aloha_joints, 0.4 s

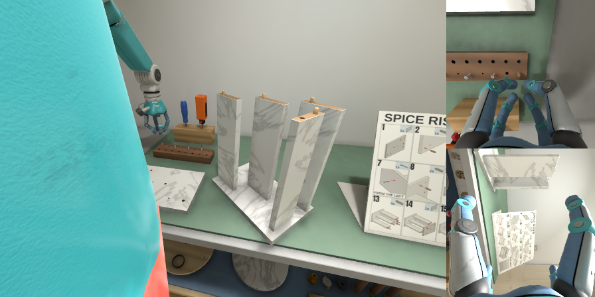R joints -13 22 -28 110 -76 25 133, 352 -80 167, 59 81 -1, 57 -41 71, 126, tips 0 -86 115, 86 0 115, 0 86 115, -86 0 115. L joints 51 93 -117 60 146 -42 -49, 227 770 116, -1 3 -100, -100 -3 1, 20, tips 0 17 123, 16 0 123, 0 -16 123, -16 0 123. Torso joints 620. Base. Head 59 30. Camera 123 78 399, 45 74 -50, 86 -52 0
[0.886, 1.626, -2.040, 1.044, 2.554, -0.741, -0.851, 0.16, 0.000, 0.017, 0.123, 0.016, 0.000, 0.123, 0.000, -0.016, 0.123, -0.016, 0.000, 0.123, -0.230, 0.378, -0.489, 1.929, -1.318, 0.435, 2.319, 1.00, 0.000, -0.086, 0.115, 0.086, 0.000, 0.115, 0.000, 0.086, 0.115, -0.086, 0.000, 0.115, 0.620, 0.000, 0.000, 0.000, 1.029, 0.522]

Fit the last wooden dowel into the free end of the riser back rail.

[0.806, 1.615, -1.946, 1.020, 2.530, -0.749, -0.845, 0.16, 0.000, 0.017, 0.124, 0.016, 0.000, 0.123, 0.000, -0.017, 0.124, -0.017, 0.000, 0.123, -0.230, 0.377, -0.490, 1.929, -1.318, 0.435, 2.319, 1.00, 0.000, -0.086, 0.115, 0.086, 0.000, 0.115, 0.000, 0.087, 0.114, -0.086, 0.000, 0.115, 0.620, 0.000, 0.000, 0.000, 1.027, 0.523]
